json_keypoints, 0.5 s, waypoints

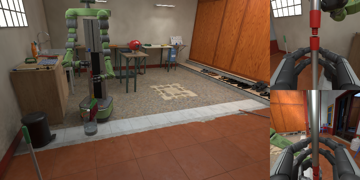R 499 157 960, -17 99 0, 99 17 0, 15, tips 18 -15 146, 18 16 146, -18 16 146, -18 -15 146. L 497 161 785, 71 -71 0, -71 -71 0, 13, tips 18 13 146, 18 -16 145, -18 -15 146, -18 14 146. Base. Camera 2040 807 1347, -92 -9 -39, -11 99 2
{"right": {"points": [520.0, 38.6, 960.0, 482.4, 153.9, 959.6, 516.4, 159.8, 959.5], "thumb": [18.4, -14.7, 145.9], "index": [18.4, 15.8, 146.1], "middle": [-18.4, 15.9, 145.8], "ring": [-18.4, -14.7, 146.2]}, "left": {"points": [412.4, 246.4, 785.2, 485.2, 149.7, 785.4, 508.7, 173.0, 785.3], "thumb": [18.5, 13.0, 145.6], "index": [18.4, -16.1, 145.3], "middle": [-18.4, -15.3, 145.8], "ring": [-18.4, 14.1, 145.6]}, "base": [0.0, 0.0, 0.000]}

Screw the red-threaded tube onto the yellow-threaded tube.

{"right": {"points": [505.7, 38.3, 949.3, 487.9, 157.5, 948.9, 508.1, 158.7, 948.8], "thumb": [18.4, 10.4, 132.1], "index": [18.4, -20.1, 125.2], "middle": [-18.4, -19.2, 125.1], "ring": [-18.4, 20.9, 124.6]}, "left": {"points": [412.4, 246.4, 785.6, 489.8, 154.1, 785.8, 504.2, 168.4, 785.8], "thumb": [18.5, -11.6, 132.3], "index": [18.4, 18.8, 125.3], "middle": [-18.4, 20.9, 125.1], "ring": [-18.4, -20.6, 125.1]}, "base": [-0.2, 0.1, 0.000]}
